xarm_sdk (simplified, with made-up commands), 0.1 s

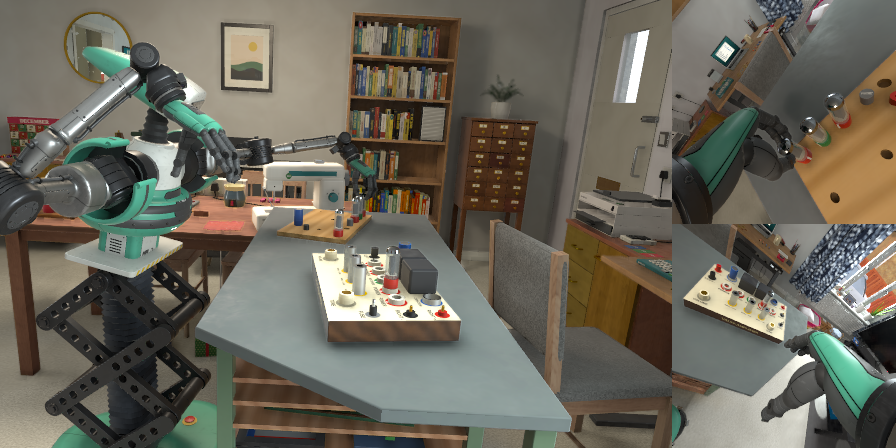R 343 -327 287, 1 0 -100, 100 0 1, 96, tips 15 -12 123, 21 106 124, 4 106 125, -13 107 122, -28 104 102. L 564 607 93, 0 -1 -100, -94 34 0, 20, tips 15 -30 123, 23 -66 125, 6 -65 125, -10 -40 63, -21 -39 56. Base. Camera 723 -1216 433, -13 96 -24, 99 15 5
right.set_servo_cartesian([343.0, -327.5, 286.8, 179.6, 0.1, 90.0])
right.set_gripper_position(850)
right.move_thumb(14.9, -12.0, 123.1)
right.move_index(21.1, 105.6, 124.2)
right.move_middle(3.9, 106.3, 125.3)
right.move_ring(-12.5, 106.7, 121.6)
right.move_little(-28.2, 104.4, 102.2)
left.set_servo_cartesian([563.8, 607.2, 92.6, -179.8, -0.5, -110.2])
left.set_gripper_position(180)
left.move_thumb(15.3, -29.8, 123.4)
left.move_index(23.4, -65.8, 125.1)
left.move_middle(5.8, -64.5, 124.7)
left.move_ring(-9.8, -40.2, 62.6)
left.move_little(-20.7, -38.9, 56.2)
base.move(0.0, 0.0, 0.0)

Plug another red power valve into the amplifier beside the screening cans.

left.set_servo_cartesian([563.7, 607.2, 109.8, -179.8, -0.5, -110.1])
left.set_gripper_position(48)
left.move_thumb(18.4, -56.8, 112.6)
left.move_index(21.9, -49.6, 120.1)
left.move_middle(5.4, -49.7, 118.7)
left.move_ring(-9.8, -40.2, 59.9)
left.move_little(-20.3, -39.4, 54.0)
base.move(0.0, 0.2, 0.0)
